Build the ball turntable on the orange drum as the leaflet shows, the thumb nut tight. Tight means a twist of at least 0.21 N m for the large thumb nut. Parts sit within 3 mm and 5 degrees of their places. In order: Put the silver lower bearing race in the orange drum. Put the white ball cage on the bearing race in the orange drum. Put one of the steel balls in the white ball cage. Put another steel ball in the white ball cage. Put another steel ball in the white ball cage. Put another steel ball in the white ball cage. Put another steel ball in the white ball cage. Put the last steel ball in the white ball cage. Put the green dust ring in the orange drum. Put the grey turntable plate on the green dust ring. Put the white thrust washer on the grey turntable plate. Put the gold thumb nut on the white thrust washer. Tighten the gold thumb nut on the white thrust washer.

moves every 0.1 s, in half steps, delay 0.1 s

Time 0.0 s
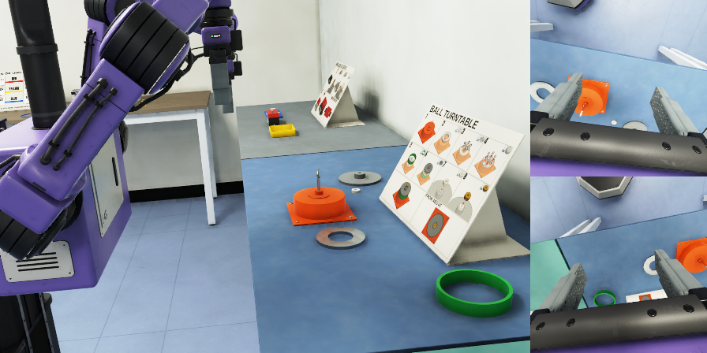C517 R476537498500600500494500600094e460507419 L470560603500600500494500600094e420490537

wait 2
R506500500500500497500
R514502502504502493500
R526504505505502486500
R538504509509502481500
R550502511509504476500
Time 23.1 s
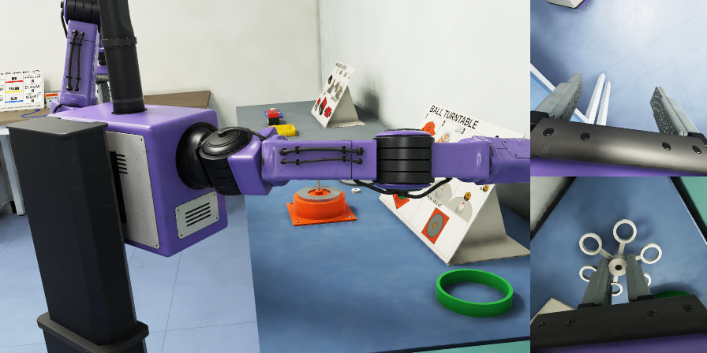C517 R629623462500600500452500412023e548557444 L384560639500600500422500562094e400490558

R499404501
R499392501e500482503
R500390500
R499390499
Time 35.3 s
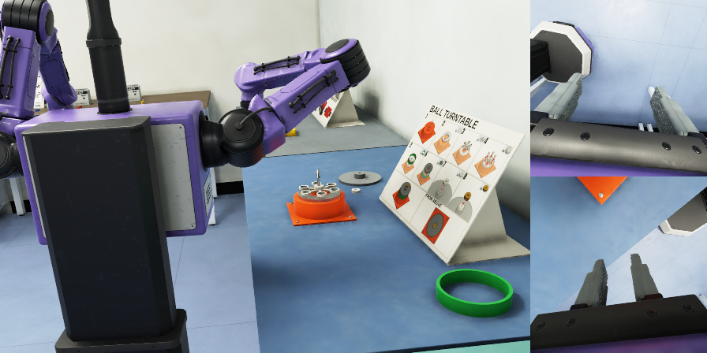C517 R487596606500600500453500412034e542529543 L357596607500600500501500600094e374493540

B526500500
B535500501
B543500501
B551500502
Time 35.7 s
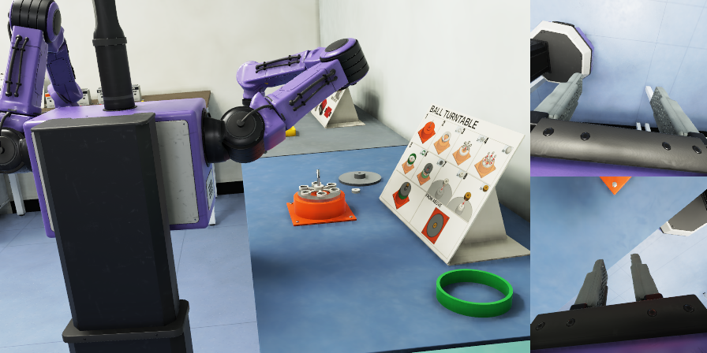C517 R488596616500600500453500412034e542529551 L357596618500600500501500600094e374493549

B558500501
B565500501
B570500501
B573500501
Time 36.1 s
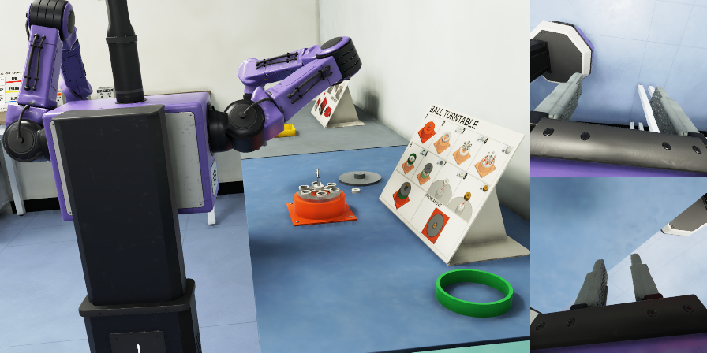C517 R488596640500600500453500412034e542529574 L357596641500600500501500600094e374493571

B574500501
B575500501
B575500501
B573500501
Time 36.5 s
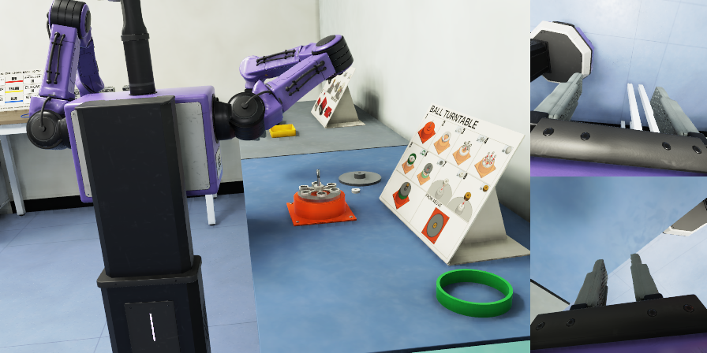C517 R488596670500600500453500412034e542529604 L357597671500600500500500600094e374493601

B569500501
B565500501
B559500501
B552500501
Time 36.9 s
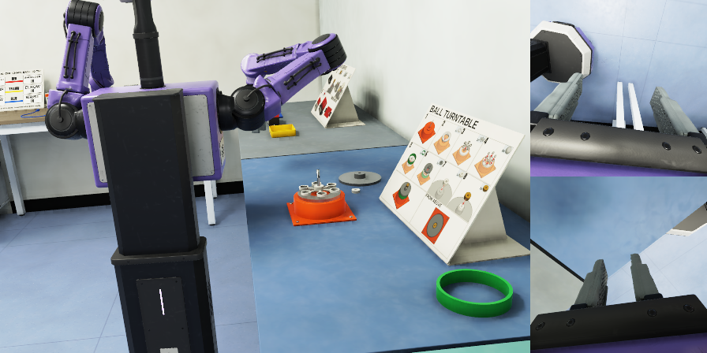C517 R488597698500600500453500411034e542529633 L357597699500600500500500600094e374493629

B543500501
B535500500
B525500500
B515500500
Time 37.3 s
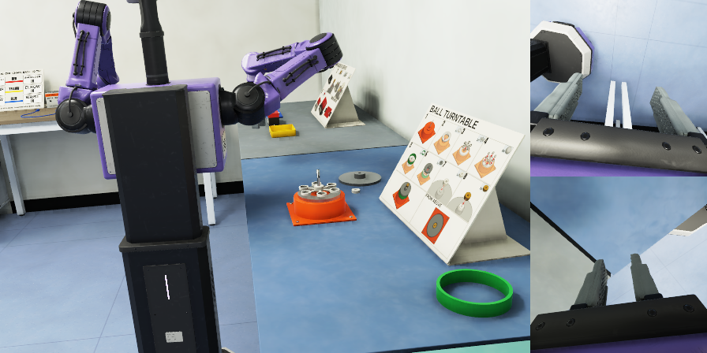C517 R487597715500600499454499411034e542529651 L357597716500600500500500600094e374493647

B506500499
B501500495
B499500489
B499500482
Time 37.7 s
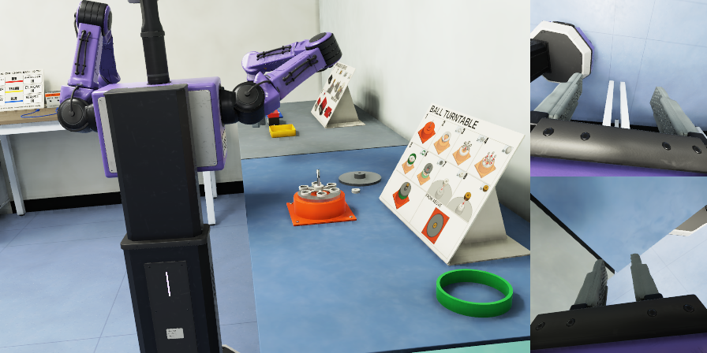C517 R488596717500600500453500412034e542529655 L357597718500600500500500600094e374493651

B500500476
L503500503 B500500470
B500500464
R500500497 B500500458
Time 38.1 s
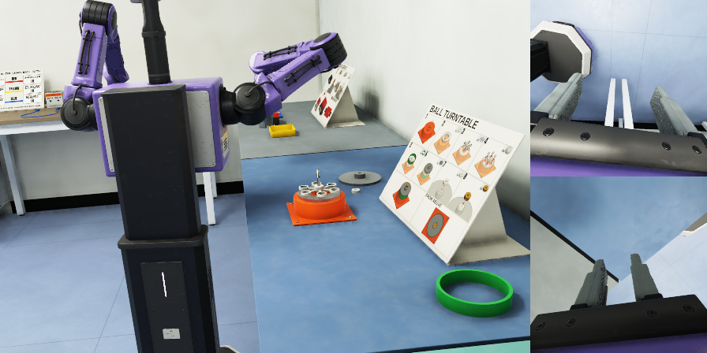C517 R495596712500600500447500415034e545529648 L365597722500600500507500600094e377493654

B500500453
R501500499 B500500447
B500500442
R501500499 L500500500500502500500 B500500436
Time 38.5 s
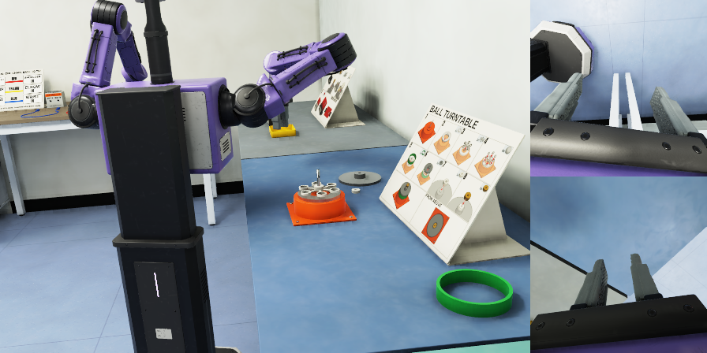C517 R509596701500600500436500423034e549529631 L381597729500600500521500598094e383493659

R501500499 L501500499 B500500432
B500500428
B500500424
B500500420
